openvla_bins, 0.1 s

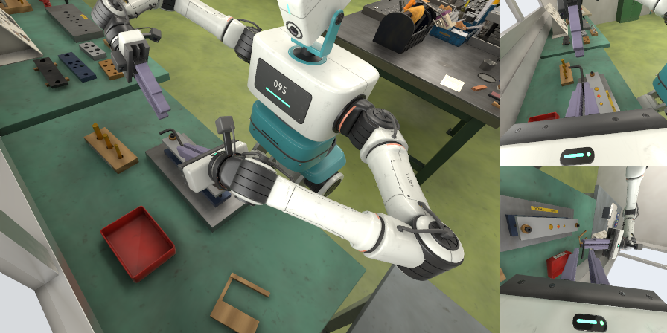R -205 -131 615, 48 88 0, 42 -23 -88, 24. L -150 -38 609, -60 -24 76, 77 -43 48, 6. Base. Camera 647, 12 -64 -76

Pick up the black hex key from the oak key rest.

133 138 128 128 128 128 48 128 128 128 128 128 128 1 128 128 128
